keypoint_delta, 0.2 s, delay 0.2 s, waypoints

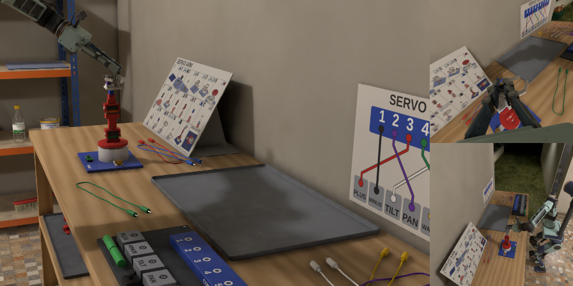R -321 215 1771, 81 57 -12, -14 -1 -99, 13. Base. Camera 540, 0 25 97, 100 -1 0

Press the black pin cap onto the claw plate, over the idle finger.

R500495501497500486500500511
